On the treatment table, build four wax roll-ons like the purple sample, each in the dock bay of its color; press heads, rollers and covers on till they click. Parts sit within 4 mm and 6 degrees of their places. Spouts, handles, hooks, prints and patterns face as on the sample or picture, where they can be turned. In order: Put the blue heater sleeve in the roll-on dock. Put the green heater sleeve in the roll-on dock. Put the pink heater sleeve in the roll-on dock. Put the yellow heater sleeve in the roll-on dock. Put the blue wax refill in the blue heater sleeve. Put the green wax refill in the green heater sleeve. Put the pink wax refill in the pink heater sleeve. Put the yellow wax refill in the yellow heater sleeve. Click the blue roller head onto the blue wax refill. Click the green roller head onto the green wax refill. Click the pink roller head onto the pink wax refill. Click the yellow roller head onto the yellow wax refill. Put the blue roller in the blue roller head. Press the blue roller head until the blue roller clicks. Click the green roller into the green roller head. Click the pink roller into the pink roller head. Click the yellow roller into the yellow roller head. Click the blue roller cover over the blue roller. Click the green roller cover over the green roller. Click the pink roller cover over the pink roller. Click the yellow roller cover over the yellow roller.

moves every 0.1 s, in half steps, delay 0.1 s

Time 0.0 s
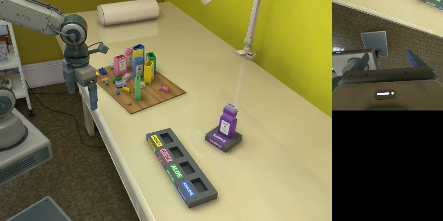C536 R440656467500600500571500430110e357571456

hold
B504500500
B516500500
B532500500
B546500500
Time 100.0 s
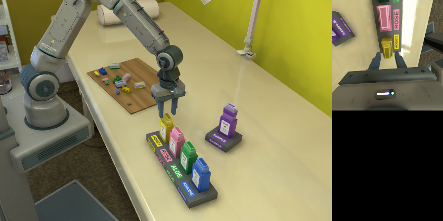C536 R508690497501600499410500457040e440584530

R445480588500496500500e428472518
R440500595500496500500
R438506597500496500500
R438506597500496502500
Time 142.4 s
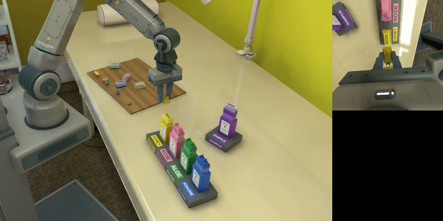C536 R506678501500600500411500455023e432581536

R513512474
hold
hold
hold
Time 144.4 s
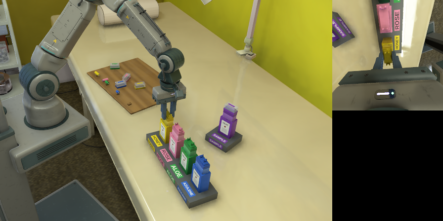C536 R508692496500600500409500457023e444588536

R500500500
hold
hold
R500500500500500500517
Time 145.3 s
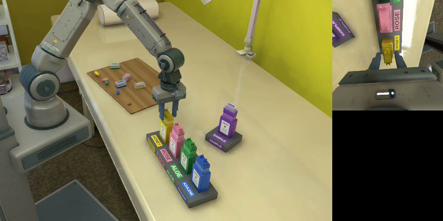C536 R508692496500600500410500457040e444588536

R491438511
R479426530500498500500
R462440554500496500500e427466510
R446474578500494500500
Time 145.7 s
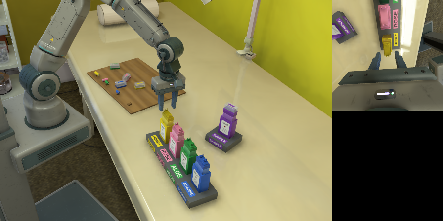C536 R507681499500600500410500457040e436583535

R436502593500494500500
R434512596500494500500
R434516596500494502500
R434522598500492502500
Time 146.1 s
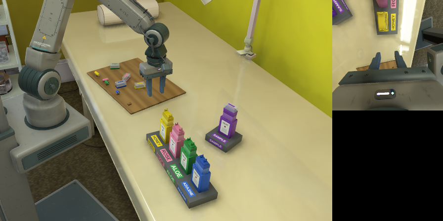C536 R496678514501600500411501454040e420577537

R434526596500492502490
R436532593500492500500
R437538591500494500500e462502520
R437544591500494500500e469506531
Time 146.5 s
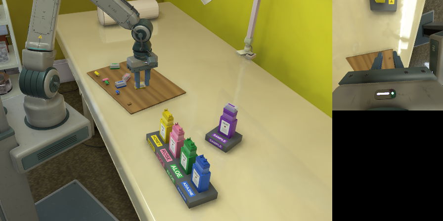C536 R481684536500600500414500448030e409575538

R439550589502494502500e476510537
R441556585502494502500
R443560585500494500500
R443560585500494500500
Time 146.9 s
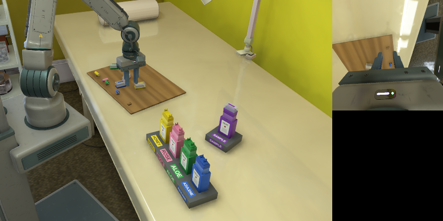C536 R469694555500600500417500445030e403577546

R443560585502494500500
R445562582502494500500
R451558570502494500500
R465552550
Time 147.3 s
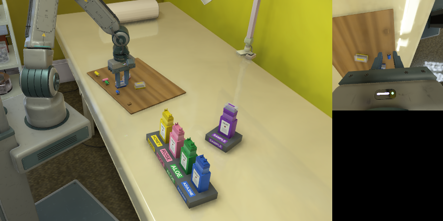C536 R458705570500600500419500442030e400583557

R481536526
R493518511
hold
hold
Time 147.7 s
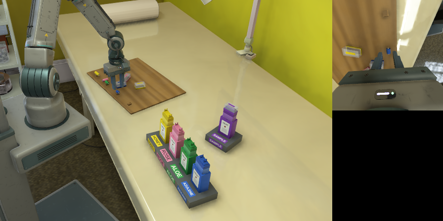C536 R452715579500600500420500440030e400587563

hold
hold
R500512498
R499524494
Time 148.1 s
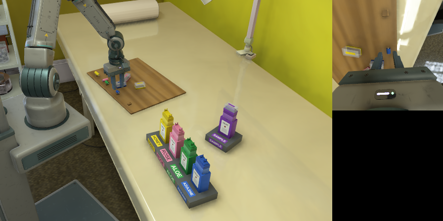C536 R452715579500600500420500440030e400587563

R499528494
R500524498
R500518500
R500510500
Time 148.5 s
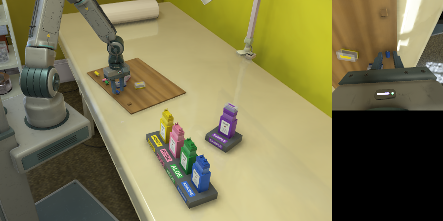C536 R452720578500600500420500440030e403589565

hold
hold
R500500500500500500478
hold
hold
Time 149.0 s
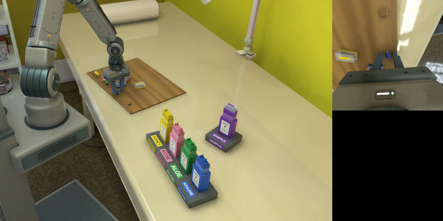C536 R452721578500600500420500440030e403589566

hold
hold
hold
R502478498
R505454491
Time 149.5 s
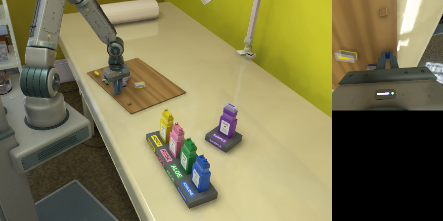C536 R452721578500600500420500440012e403589566

R518436466
R536434438
R549442418498504500500e511470449
R555452410e517476456
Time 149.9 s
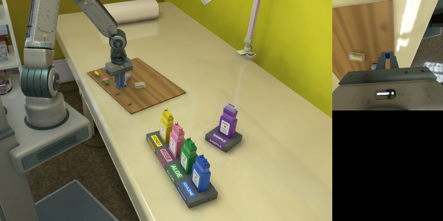C536 R457708570500600501420501440012e401583557

R557458409498504500500e524480457
R558458407500504500500e526482457
R556458407500504500500
R554458408498504500500
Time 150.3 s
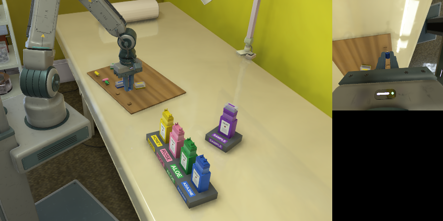C536 R467700553500600500418500442012e406578547

R556458407498504500500
R556460407500506500500
R556462407
R556464405498504500500
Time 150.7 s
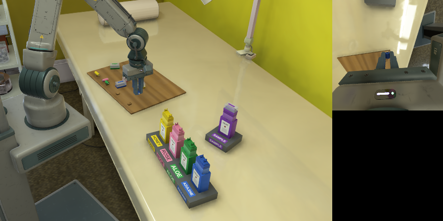C536 R480690532500600501416500446012e411576539

R558466405498504500500
R558468405500506498500
R558472405500504498500
R558474403498504500500
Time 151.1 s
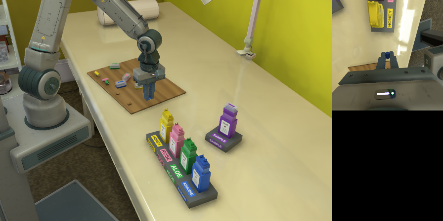C536 R491683512500600500414500448012e420577535

R560478405498504500500
R560480403500506500500e571526488
R558482403e572530482
R558484403500504498500
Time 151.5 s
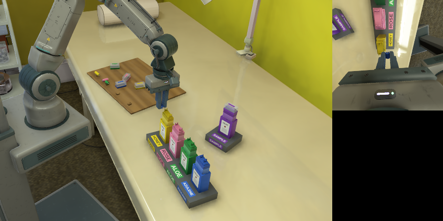C536 R503679492499600500413500451012e433581533

R560486403498504498500
R560488401498504500500
R560490401500506500500
R560492401
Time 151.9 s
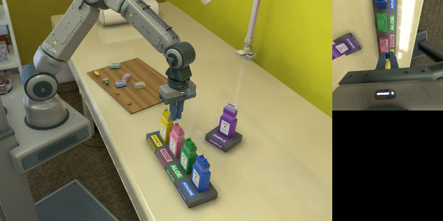C536 R516676472499600500411499454012e449588525

R558492403500504498500
R558494403500504498500
R560498403500504498500
R556504407500504500500e556566426
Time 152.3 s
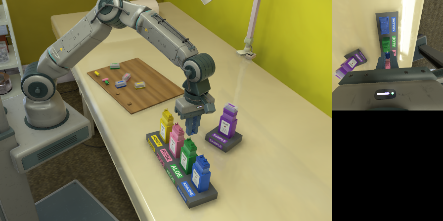C536 R528675452500600500410500457012e462598512

R543518429
R528528457
R512520481
hold
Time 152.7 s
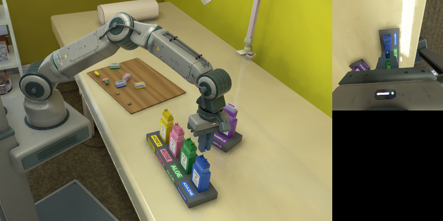C536 R536679438499600501409500458012e472610499

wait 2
R500500500
hold
R500506500
R500518500
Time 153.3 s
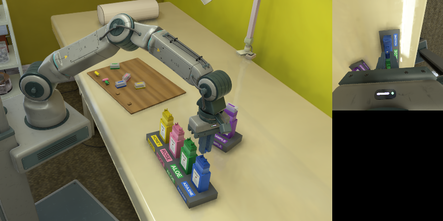C536 R536679438500600500409500458012e472610498

R500526500
R500524500
R500520500
R500520500
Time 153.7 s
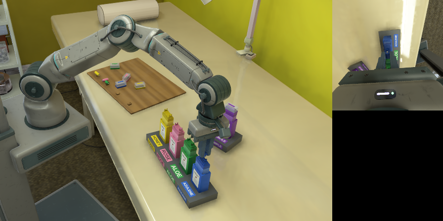C536 R536683438500600500409500458012e473612498

R500520500
R500520500
R500526500500502500500
R500532502
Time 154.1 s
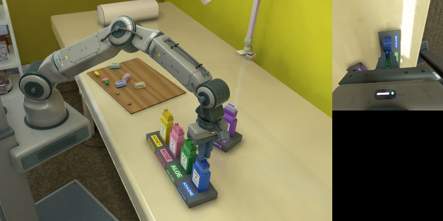C536 R536686438500600500409500458012e473612498

R500522500
R500522500500500500500
R502516500
R500506500
